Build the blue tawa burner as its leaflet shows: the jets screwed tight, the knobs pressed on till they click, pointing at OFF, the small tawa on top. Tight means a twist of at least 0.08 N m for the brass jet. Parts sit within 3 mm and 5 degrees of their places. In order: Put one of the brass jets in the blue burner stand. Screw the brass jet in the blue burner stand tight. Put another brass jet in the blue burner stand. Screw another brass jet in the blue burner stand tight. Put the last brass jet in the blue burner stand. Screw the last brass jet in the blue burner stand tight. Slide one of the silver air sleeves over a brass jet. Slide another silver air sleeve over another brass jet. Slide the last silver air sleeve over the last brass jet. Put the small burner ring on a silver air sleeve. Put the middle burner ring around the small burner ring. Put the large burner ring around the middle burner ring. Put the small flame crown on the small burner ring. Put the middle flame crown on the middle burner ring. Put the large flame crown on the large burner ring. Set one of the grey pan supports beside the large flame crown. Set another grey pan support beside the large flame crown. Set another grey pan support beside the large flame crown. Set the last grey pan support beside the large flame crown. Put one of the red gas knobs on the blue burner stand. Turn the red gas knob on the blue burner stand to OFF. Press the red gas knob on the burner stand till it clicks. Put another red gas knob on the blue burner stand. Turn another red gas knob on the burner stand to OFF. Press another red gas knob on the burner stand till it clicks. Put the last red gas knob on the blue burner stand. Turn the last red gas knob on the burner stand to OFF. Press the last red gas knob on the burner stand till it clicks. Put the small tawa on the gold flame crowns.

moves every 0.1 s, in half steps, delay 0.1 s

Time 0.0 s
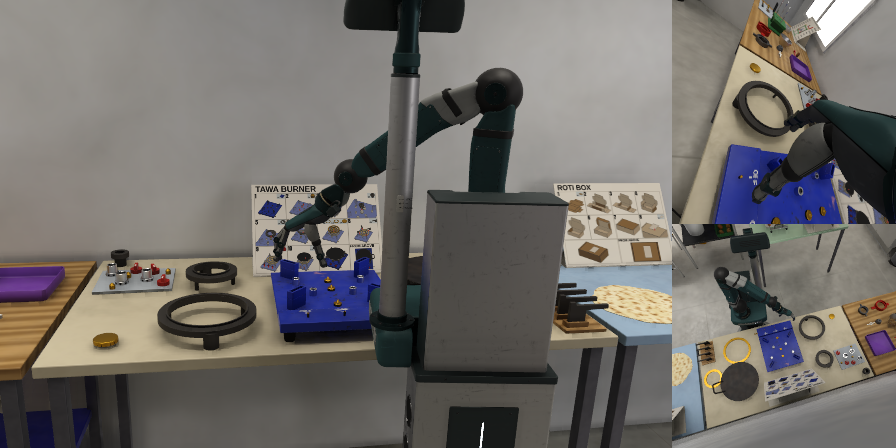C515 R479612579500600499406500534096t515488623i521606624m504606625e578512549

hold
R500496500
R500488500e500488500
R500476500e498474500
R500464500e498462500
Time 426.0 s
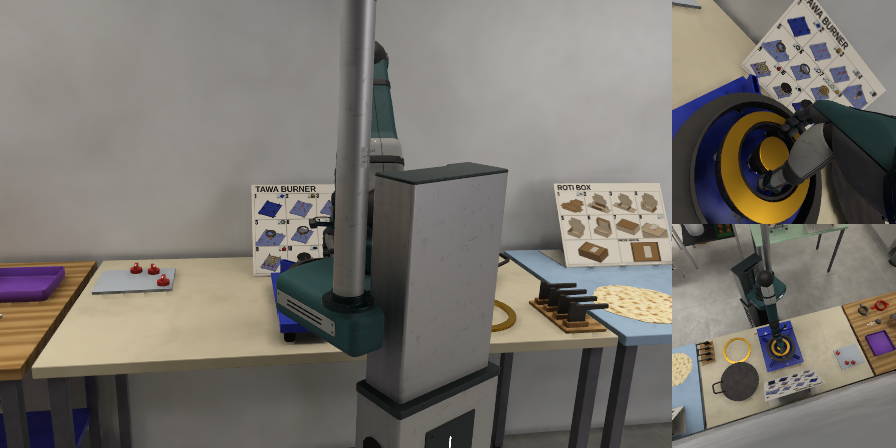C515 R498632635500600500482500598078t515501625i521593626m504594625e513498574

R532472501500508500500
R564466505500516500500
R589476510500524500500
R603492511500528500500
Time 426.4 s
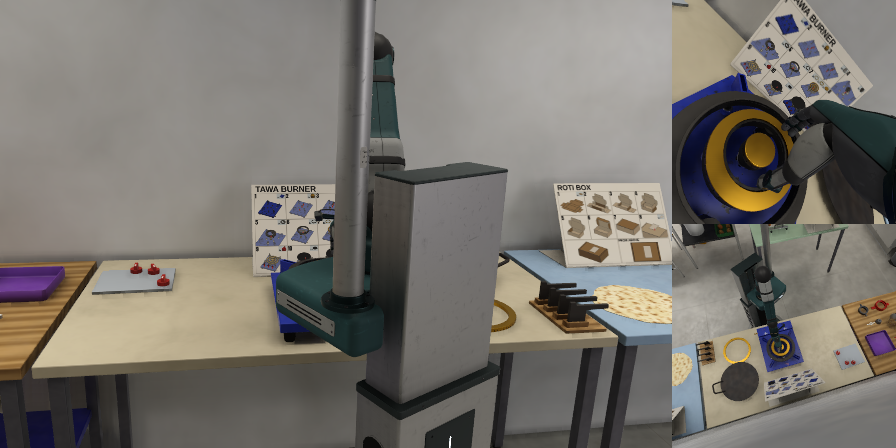C515 R504627635500600500488500599078t515501625i521594626m504594625e516495569

R609502512498528500500
R613502512498528498500
R616502510500528498500
R616504508500528498500
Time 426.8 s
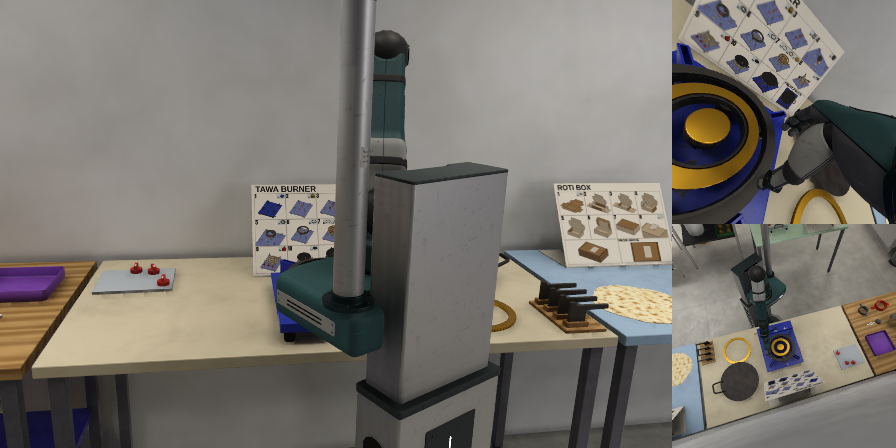C515 R529626637500600500511500599078t515501625i521594626m504594625e527495569

R616504510500526498500
R616504510500526498500
R616502508500526498500
R614504508500524498500
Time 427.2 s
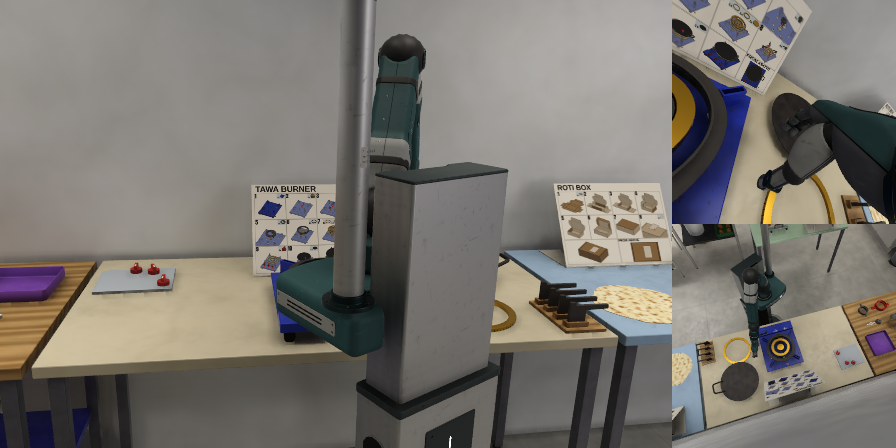C515 R549627639500600500528500596078t515501625i521594626m504594625e533497570

R614504508500524498500
R616504508500522498500
R616502508500522498500
R614502506500520498500
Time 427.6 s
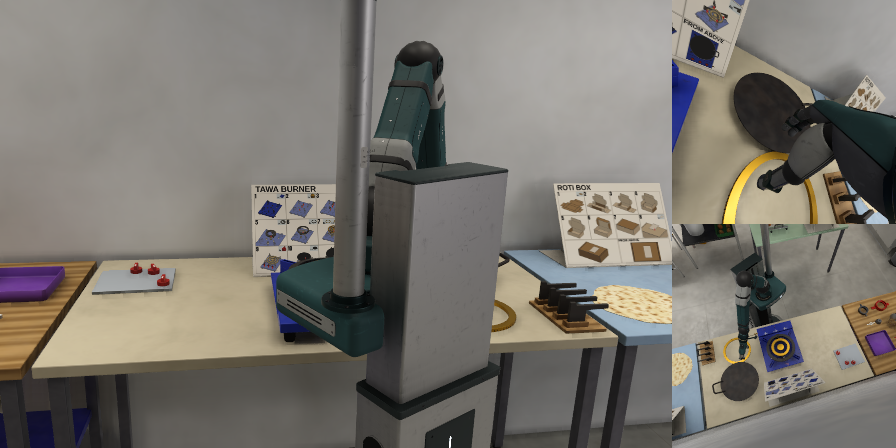C515 R572627642500600500544500590078t515501625i521594626m504594625e543500572

R612504508500520498500
R612504508500518498500
R612512508500518498500
R604524507500516498500
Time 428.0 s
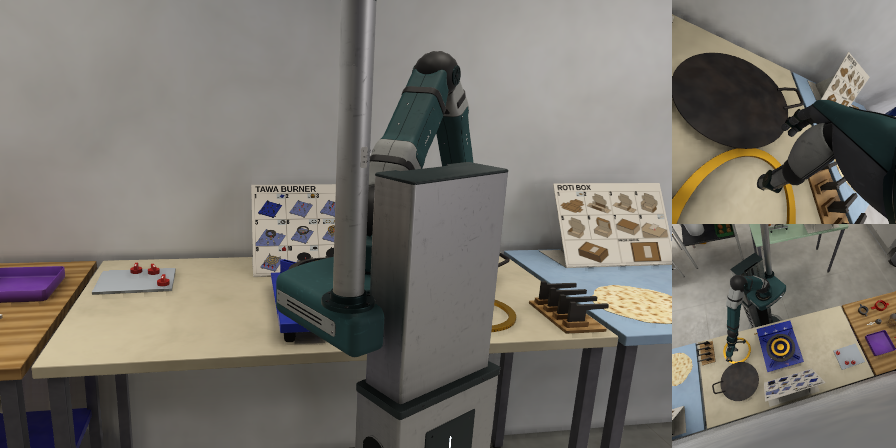C515 R595628644500600500556500583078t515501625i521594626m504594625e552505574

R576552504500510498500
R546576501500506498500
R520574498
R506556499
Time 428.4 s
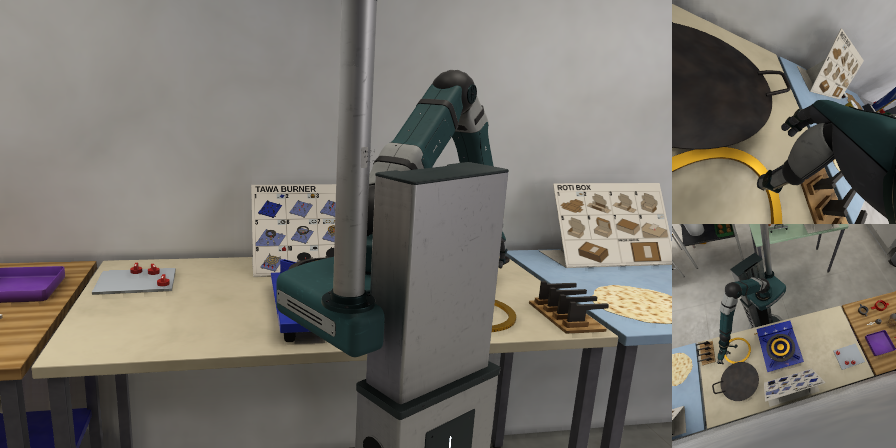C515 R612640645500600500563500577078t515501625i521594626m504594625e564518580

R500530498
hold
hold
R500500500
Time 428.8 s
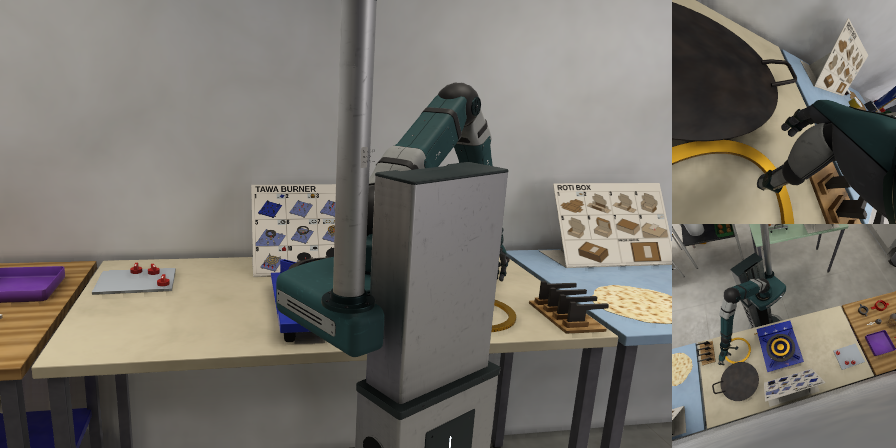C515 R612646645500600500563500577078t515501625i521594626m504594625e565520582

hold
Rt500498500i499502500m500494499
Rt500494500i498506500m500473491
Rt500490499i496509499m501459474
Rt500490498i495509498m502460460
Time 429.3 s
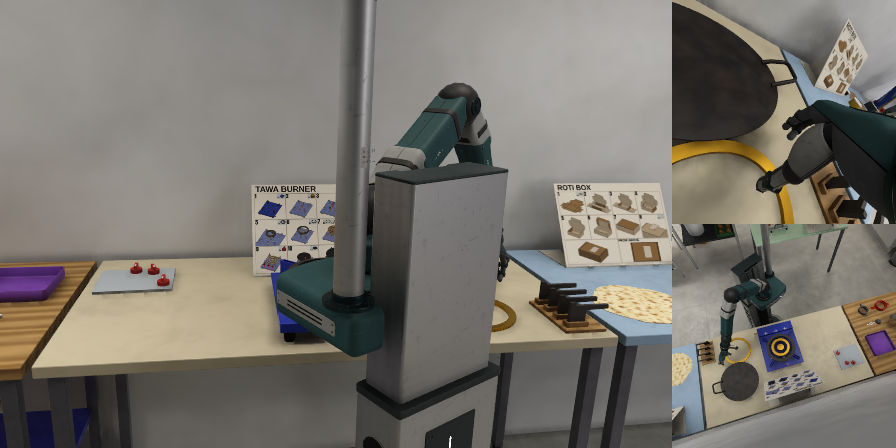C515 R612646645500600500563500577073t515495625i519600625m505566615e565520582

Rm502477461
Rt500496499m501491476
hold
Rm500500496
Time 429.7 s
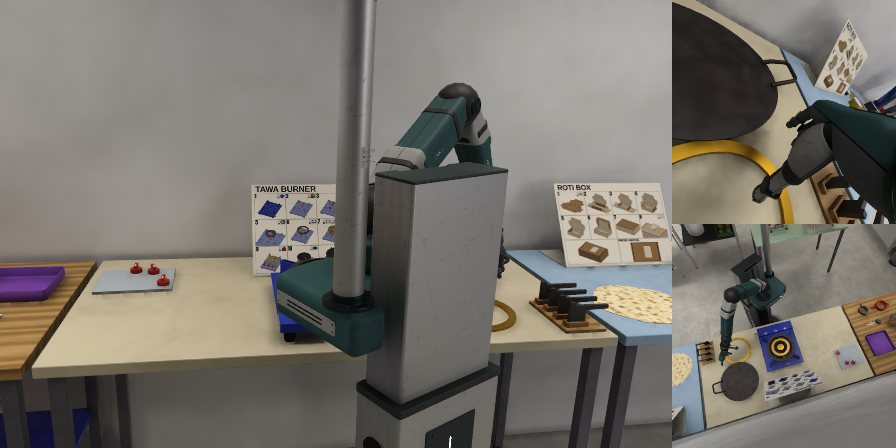C515 R612646645500600500563500577072t515488623i515605624m506543577e565520582

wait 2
Rt500502501i500496501
Rt500512502i500483499
Ri500484498
Rt500513501i500486492
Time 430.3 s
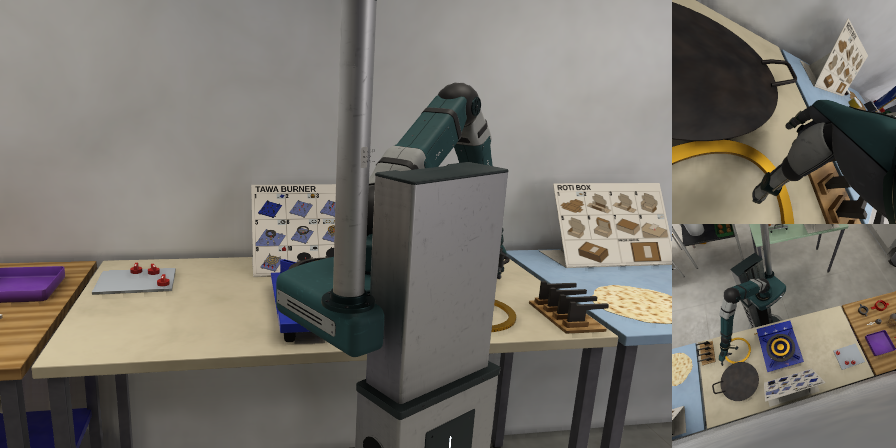C515 R612646645500600500563500577066t515490624i515598625m506544574e565520582

Ri501487484
Ri501489486
Rt500501497i501491491
Rt500505493i500498498
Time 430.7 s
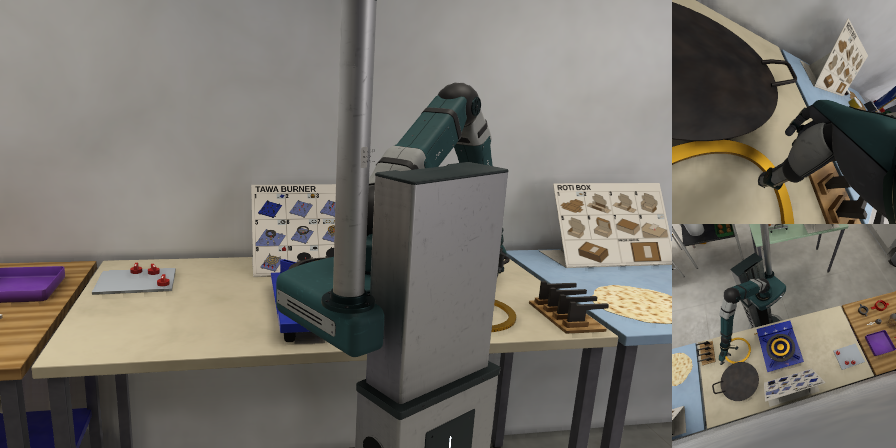C515 R612646645500600500563500577041t515504625i516576608m506544574e565520582

Rt501510485i501497500
Rt501511484i500498500
Rt501510488
Rt499501500i500498500
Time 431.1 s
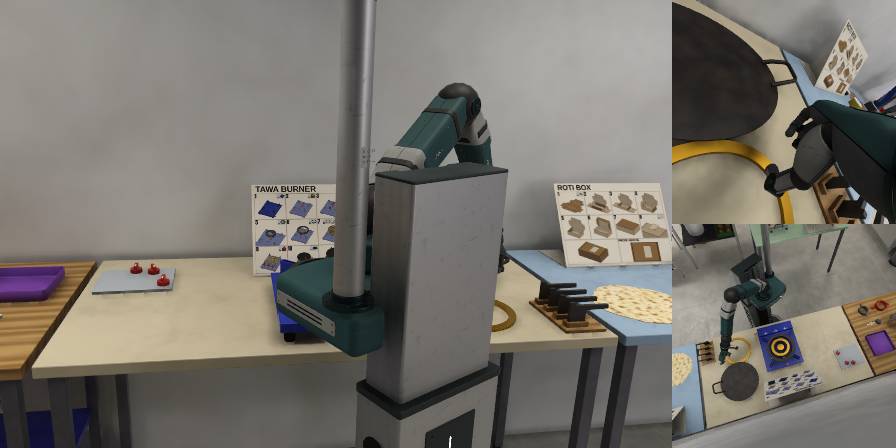C515 R612646645500600500563500577026t516517608i517572608m506544574e565520582

Rt499504501i501493498m500500498
Rt500502498i500501500m500499500
Rt501505497i501496498m500500499
Rt501511496i501491497m500500497
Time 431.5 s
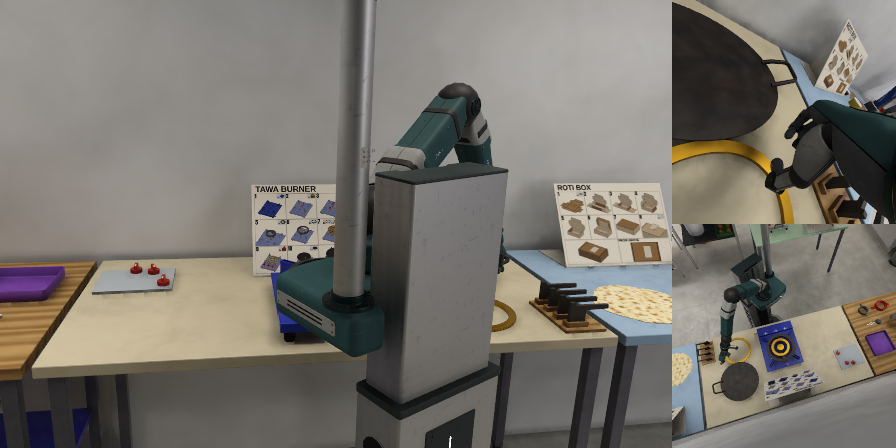C515 R612646645500600500563500577022t516520608i517570607m506543573e565520582

Rt501501499i500502501m500500501
R500524500i499506502m500500502
R500558500
R500568500
